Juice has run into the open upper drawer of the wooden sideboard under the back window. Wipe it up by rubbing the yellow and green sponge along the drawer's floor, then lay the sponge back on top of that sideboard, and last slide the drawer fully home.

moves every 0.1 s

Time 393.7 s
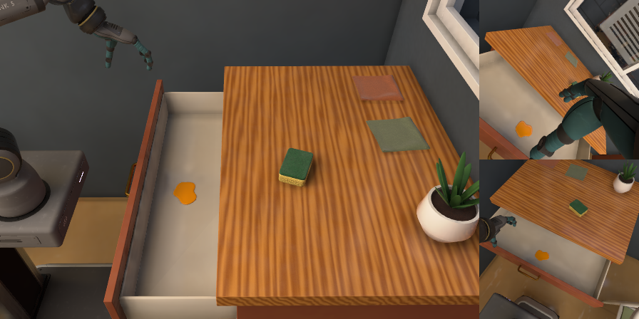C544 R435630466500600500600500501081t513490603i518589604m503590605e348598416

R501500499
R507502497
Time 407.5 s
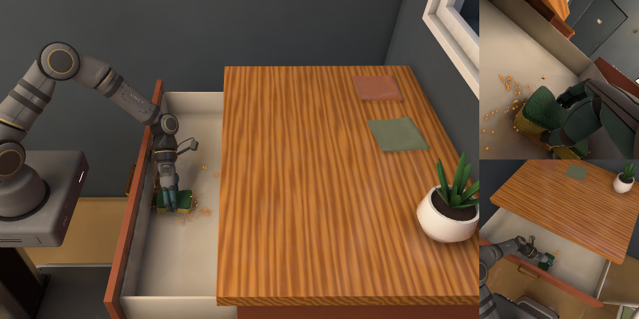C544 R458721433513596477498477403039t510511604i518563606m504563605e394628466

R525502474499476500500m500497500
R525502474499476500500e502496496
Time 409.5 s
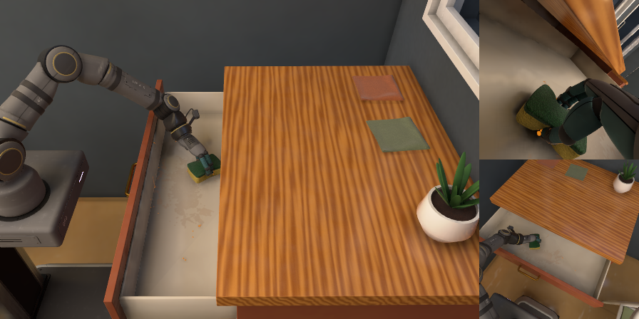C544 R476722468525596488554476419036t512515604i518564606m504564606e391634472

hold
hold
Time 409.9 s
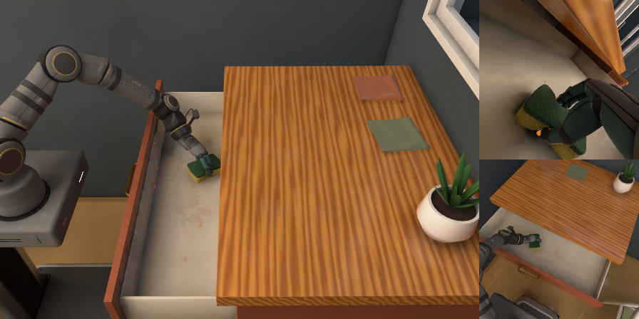C544 R476722468525596488554476419038t513513604i518564606m504564606e391634472

R496501464500505500500e502490492
R494501451500506500500
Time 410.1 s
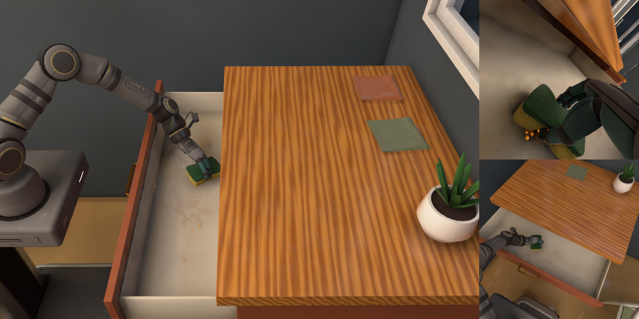C544 R475721462525596488551476418038t514512605i518563606m504563606e391632471

R493501443500507500500
R492501440500508500500
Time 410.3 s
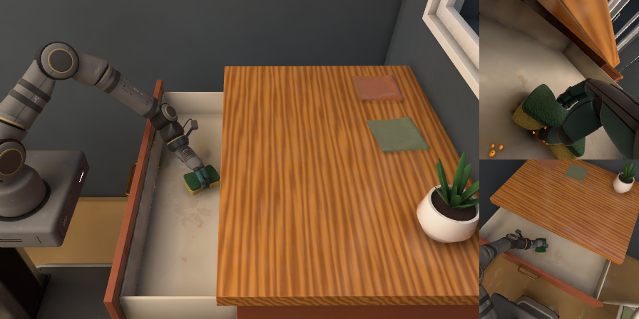C544 R474721453524596487548476416038t514512605i518563606m504563606e391630469

R492501440499508500500
R491501439499508501500
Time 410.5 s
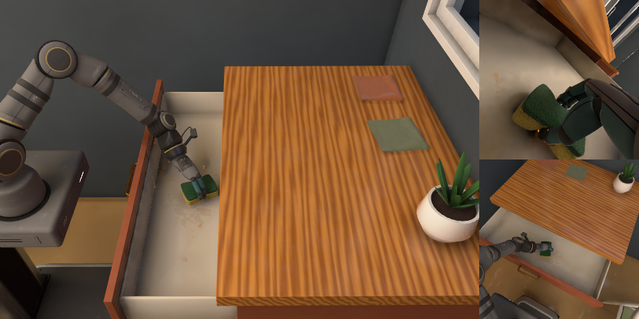C544 R472721443524596486544476413038t514512605i518563606m504563606e392628468

R491501439499508501500
R491501439499508500500
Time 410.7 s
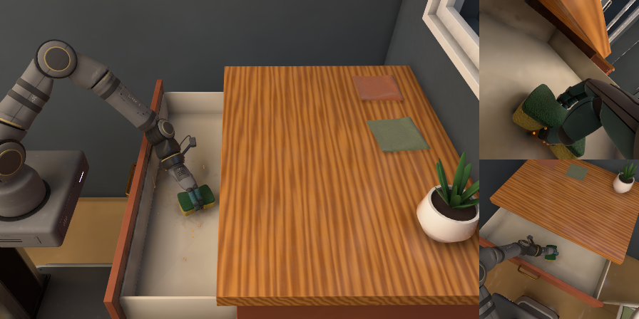C544 R471721436523596485541477412038t514512605i518563606m504563606e393627466

R492501439499508500500
R492501439499507500500
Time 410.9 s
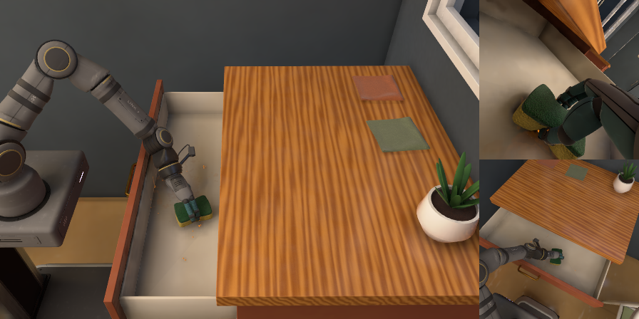C544 R470721426522596484537476410039t514512605i518563606m504563606e394627465

R492502439500507500500
R492502439499506500500
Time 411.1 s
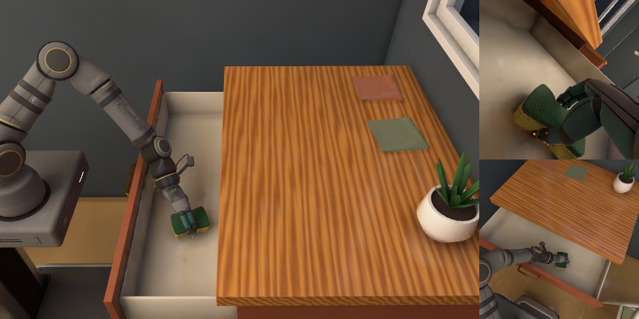C544 R468721413522596483532477408039t514512605i518563606m504563606e396627463

R493502441499506500500
R493502444499505501500
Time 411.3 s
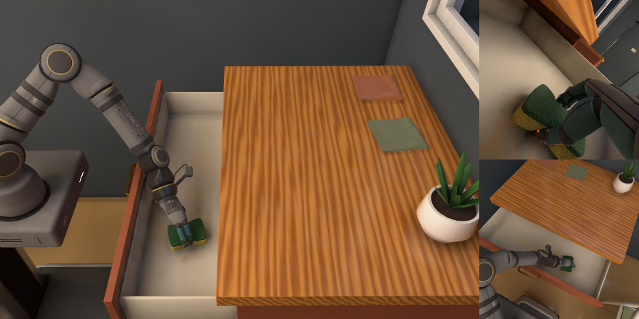C544 R467721404521596482529476407039t515512605i518563606m504563606e398627462

R494502453499504501500
R496502464499503500500
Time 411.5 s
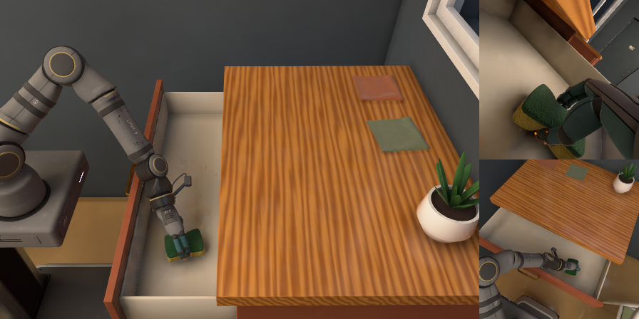C544 R466721398520596482528477407039t515511605i518563606m504563606e400628460

R497502478499502500500
hold
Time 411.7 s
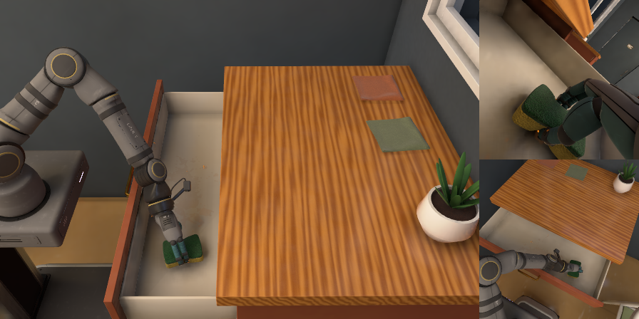C544 R466721394520596481526476406039t514511605i518563606m504563606e402629459

R499502495
hold
